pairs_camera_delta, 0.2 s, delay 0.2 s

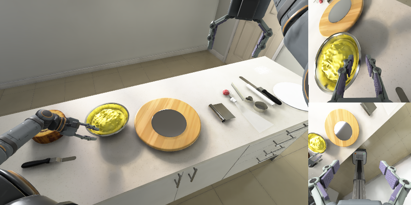R 219 -144 457, 0 71 70, 91 29 -29, 106. L -302 156 803, 66 38 65, -14 91 -39, 36. Camera 1676, 0 -71 -70

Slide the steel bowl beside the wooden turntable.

R: position x=+0 y=+0 z=+0 rotation rx=+0.1 ry=+0.0 rz=+0.0 | L: position x=+18 y=+12 z=+19 rotation rx=+0.4 ry=-0.4 rz=+0.3
